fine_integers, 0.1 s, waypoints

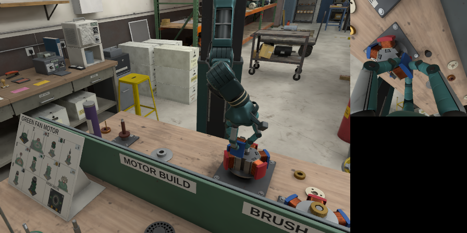R 506 67 935, -1 -1 -100, 7 -100 1, 25, tips 0 -28 151, 7 4 150, -22 13 151. Base. Camera 1159 -12 1383, -87 -17 -47, -17 98 -3
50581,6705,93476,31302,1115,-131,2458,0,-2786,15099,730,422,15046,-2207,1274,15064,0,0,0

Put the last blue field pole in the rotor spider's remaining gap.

52242,8113,92066,31349,2214,-35,960,0,160,13527,-2570,-1479,11942,1265,-710,12494,11,1,-10
